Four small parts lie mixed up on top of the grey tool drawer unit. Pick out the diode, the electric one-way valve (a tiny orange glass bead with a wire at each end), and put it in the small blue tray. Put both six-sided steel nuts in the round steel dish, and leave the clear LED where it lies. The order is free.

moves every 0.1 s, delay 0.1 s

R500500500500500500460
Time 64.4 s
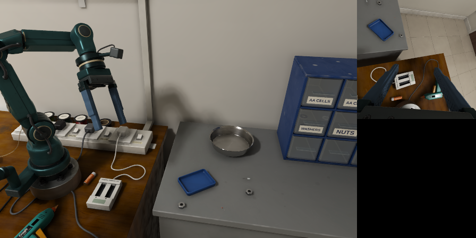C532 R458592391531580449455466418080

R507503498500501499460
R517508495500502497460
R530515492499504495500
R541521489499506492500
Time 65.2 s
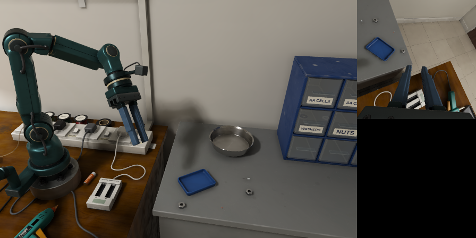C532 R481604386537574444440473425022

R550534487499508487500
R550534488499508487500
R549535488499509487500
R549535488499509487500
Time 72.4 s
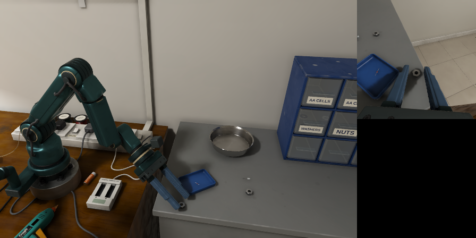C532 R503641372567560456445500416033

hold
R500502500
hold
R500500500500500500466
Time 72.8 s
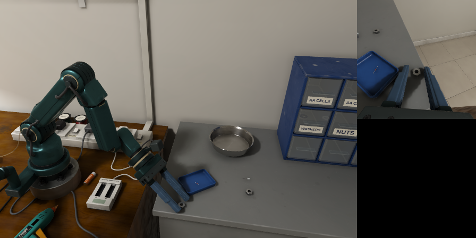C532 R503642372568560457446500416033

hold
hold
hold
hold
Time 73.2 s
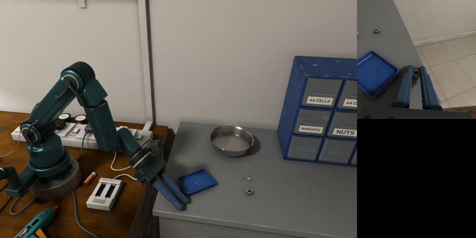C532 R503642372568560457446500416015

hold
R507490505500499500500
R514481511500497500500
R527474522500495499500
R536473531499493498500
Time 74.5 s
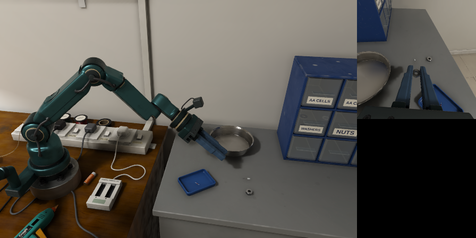C532 R537626408578556473467500406015

R534508553499492498500
R531514550499492498500
R524520541500493498500
R517522529500495498500
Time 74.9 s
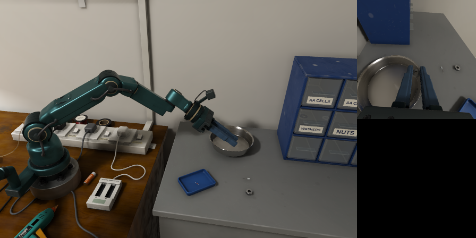C532 R548630426581554480476500403015

R510521517500496499500
R506518510
R504515505
R502512502500499500500
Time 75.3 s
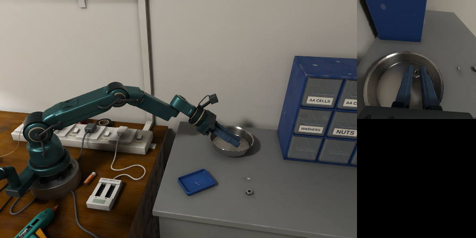C532 R551637431583554483479500402015

R501507500
hold
hold
hold
R500500500500500500511
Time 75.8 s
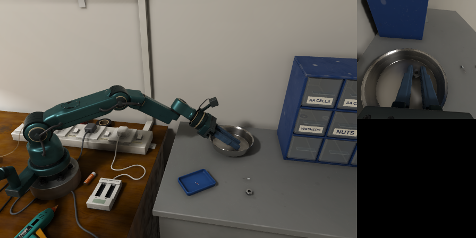C532 R551638431583554483480500402015

R500498500
R498487498500501500500
R496475493
R494467479500502500500
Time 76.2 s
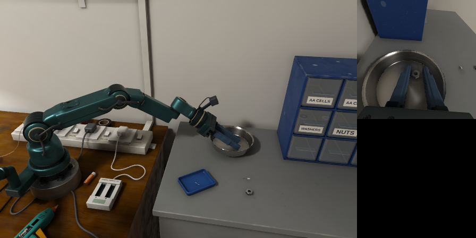C532 R550635431583554483479500402026

R493467463500503500500
R493477449500504500500
R494491441500504500508
R495504438499504500500
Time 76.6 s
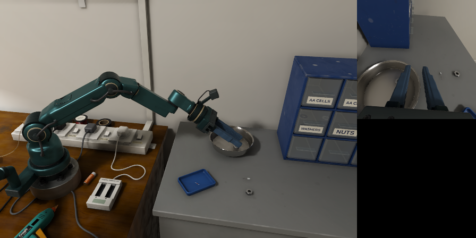C532 R548626415582554480476500403034

R496513438499504500500
R497518441500504500500
R499522445500503500500
R500521455
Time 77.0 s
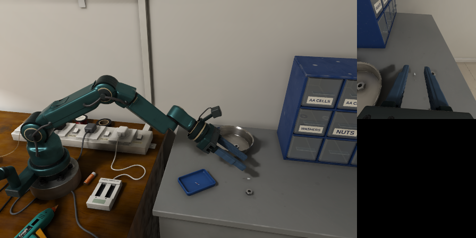C532 R548631394581554476471500404034

R501517466500502499500
R501510481
hold
R500501498
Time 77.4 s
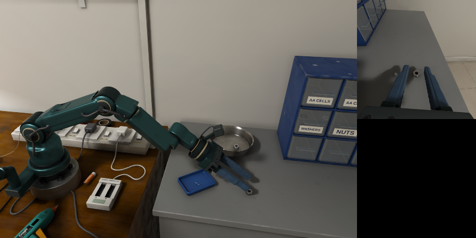C532 R548636385581553475470501405034

hold
hold
R504505499
R507510498
R508514498
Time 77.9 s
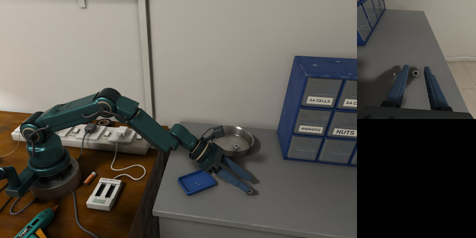C532 R549637384581553474470500405034

R505514498
R503512499
R502509500
R501505500499500501500
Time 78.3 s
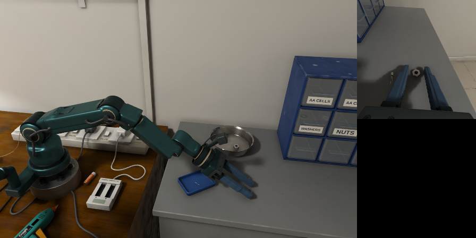C532 R551642384581553474470500405034

hold
hold
R500500500500500500466
hold
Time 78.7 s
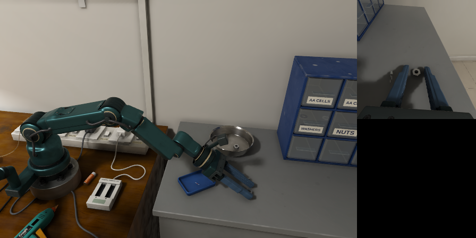C532 R551642384580553474470499405031

hold
hold
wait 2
R499490505500499500500
R498479512500498500500
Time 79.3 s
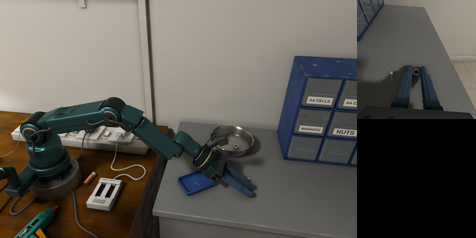C532 R551642384581553474470499405017

R498471526500496500500
R499470540500494500500
R500475551500493500500
R501480557500493500500
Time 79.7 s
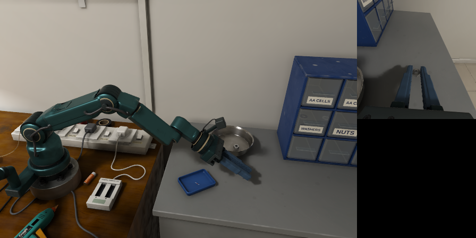C532 R550631396582553479476500403017

R501487560500493500500
R502492561500493500500
R503497562500492500500
R503503561500492500500
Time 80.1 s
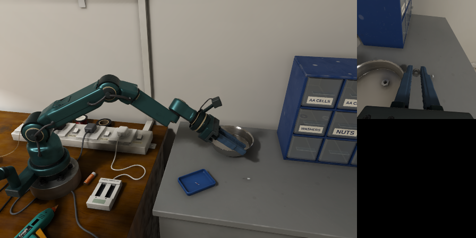C532 R550628418583553486484499401017

R504508558501493500500
R504513552501493500500
R503516541501494500500
R503517529500496500500
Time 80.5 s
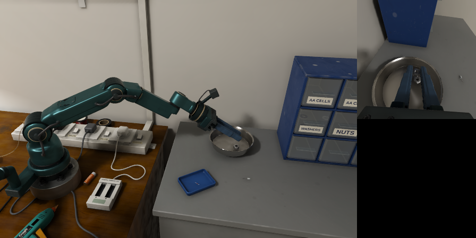C532 R551632437584553494493500400017

R502516518500497500500
R502515511
R501512506
R501510503500499500500
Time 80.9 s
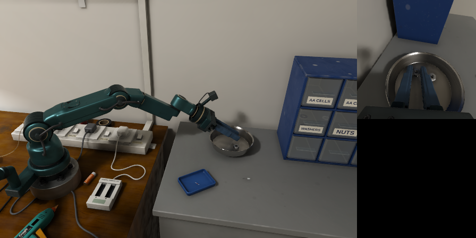C532 R552637442584553496495500400017

hold
hold
hold
R500500500500500500510
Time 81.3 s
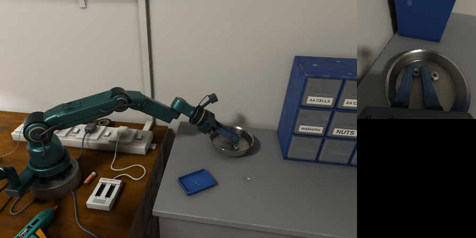C532 R552639442585553496496500400017

R500498500500500500509
R499489500
R497478499
R491465498
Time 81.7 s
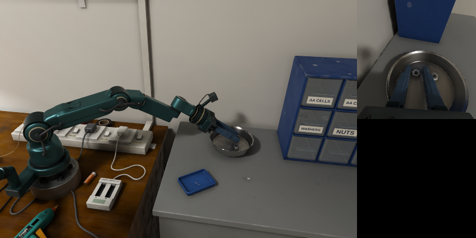C532 R552635442585553496496500400026

R484457496500500500540
R477456494500500500540
R473461493500500500540
R474471493500500500521
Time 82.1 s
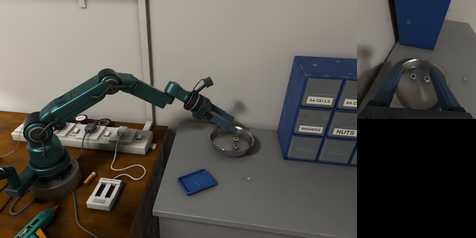C532 R545620440585553497496500400068

R478479494
R486489496
hold
hold
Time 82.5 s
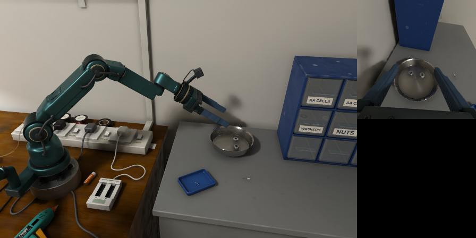C532 R539615439585553497496500400080

hold
hold
R500500500
hold
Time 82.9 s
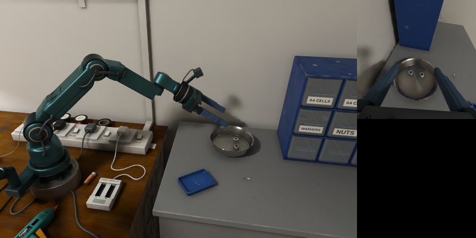C532 R539615439585553497496500400080

hold
hold
hold
hold
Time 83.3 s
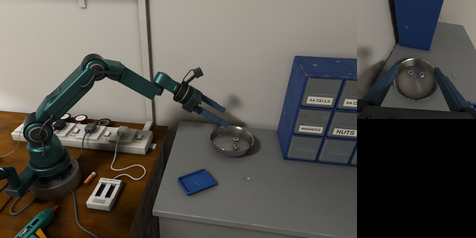C532 R539615439585553497496500400080

done
